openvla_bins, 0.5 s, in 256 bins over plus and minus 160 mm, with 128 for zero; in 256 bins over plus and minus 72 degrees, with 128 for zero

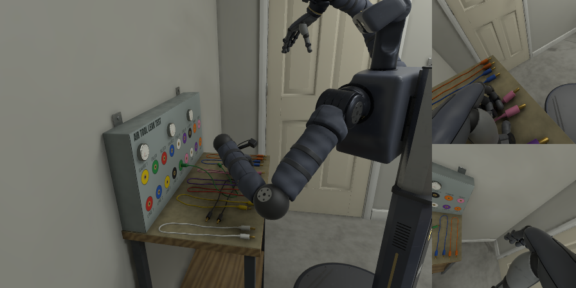R 323 -378 1050, 5 94 35, -64 -24 73, 96, tips 15 -12 123, 21 106 124, 4 106 125, -13 107 122, -28 104 102. L 142 139 1067, 33 92 22, -37 34 -86, 11, tips 18 -28 107, 17 -66 107, 6 -44 74, -10 -40 66, -21 -39 59. Base. Camera 1369, -5 -94 -35

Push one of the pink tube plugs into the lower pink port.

128 128 128 128 128 128 255 128 128 128 128 128 128 128 128 128 128 128 128 128 128 128 135 131 126 122 133 115 31 128 128 128 128 129 129 128 128 128 128 128 128 128 128 128 128 128 128
